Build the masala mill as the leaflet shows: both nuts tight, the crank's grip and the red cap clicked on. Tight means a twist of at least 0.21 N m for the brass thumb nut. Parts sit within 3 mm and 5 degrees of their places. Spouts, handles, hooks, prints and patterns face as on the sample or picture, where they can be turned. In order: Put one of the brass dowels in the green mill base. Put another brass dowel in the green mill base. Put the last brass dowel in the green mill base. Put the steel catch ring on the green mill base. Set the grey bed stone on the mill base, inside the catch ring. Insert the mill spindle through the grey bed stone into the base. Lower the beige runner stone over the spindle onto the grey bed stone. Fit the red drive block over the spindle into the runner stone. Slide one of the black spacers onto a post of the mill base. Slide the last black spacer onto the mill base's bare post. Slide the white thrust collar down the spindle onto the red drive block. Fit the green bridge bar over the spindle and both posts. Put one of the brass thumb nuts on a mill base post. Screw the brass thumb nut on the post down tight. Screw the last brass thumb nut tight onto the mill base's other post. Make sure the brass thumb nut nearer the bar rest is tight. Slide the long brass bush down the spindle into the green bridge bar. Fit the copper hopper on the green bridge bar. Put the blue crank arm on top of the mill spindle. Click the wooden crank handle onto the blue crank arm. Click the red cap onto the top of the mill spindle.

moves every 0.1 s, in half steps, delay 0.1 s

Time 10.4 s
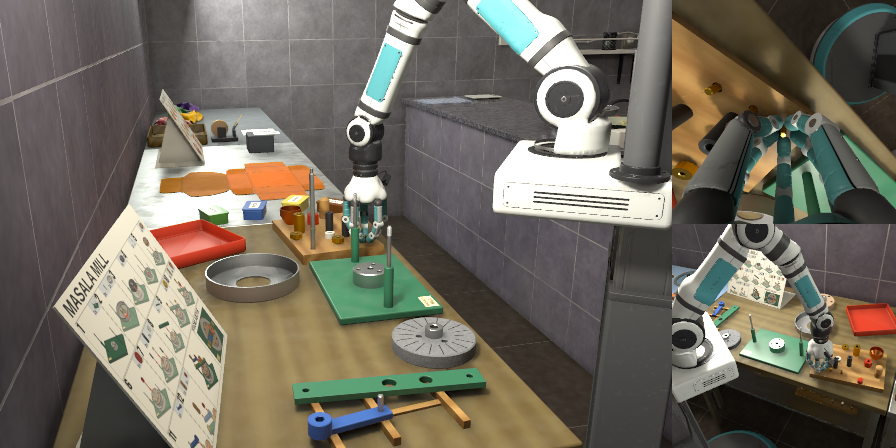C517 R514619611500600500502500400013t500486647i513496647m508511647r491512647l487496647e557468584

Rt500505499i494502499m496495499r504495499l506502499
Rt500506499i493502501m497495499r504495499l507502501
Rt500506499i496501501m500499499r505493501l502500499
Rt500506497i489503493m494491494r506491494l511503493
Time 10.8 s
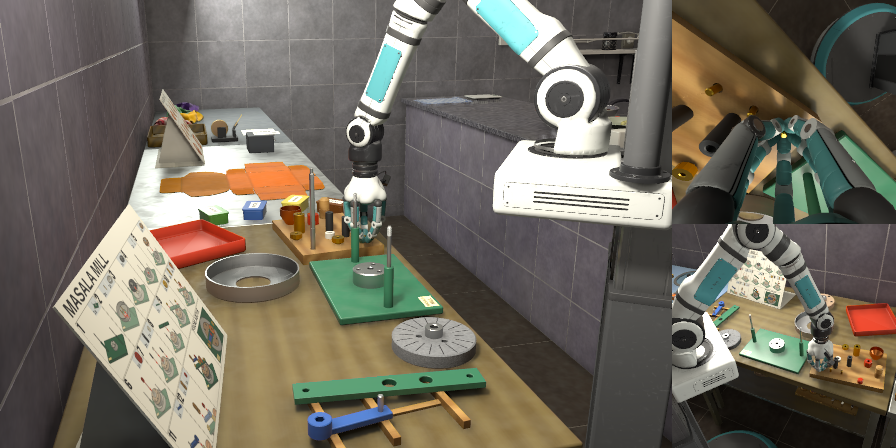C517 R514619611500600500502500400005t500490647i509497649m506509648r493509648l491497649e557467584

R503500500t500518487i472509476m483476479r517476477l528509476
R503488500t500528476i460513457m475467462r524467457l540513460
R503468500t500531473i458514452m474466457r526465453l542514454
R505442496t500529475i459514454m475466458r525465455l542514455
